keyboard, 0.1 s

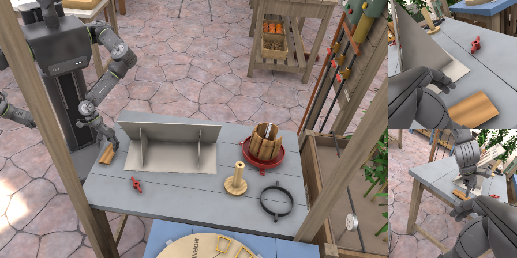R -673 918 966, 1 96 30, 100 0 -3, 69, tips 12 -2 105, 20 80 105, 5 80 105, -9 33 55, -18 33 50. L -365 1022 927, -7 95 -32, -98 0 19, 65, tips 12 0 104, 20 -78 105, 5 -78 105, -8 -34 55, -18 -33 50. Base. Camera 1837, 2 69 72, 100 -3 0

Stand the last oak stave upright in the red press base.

L> d1 f11 x1
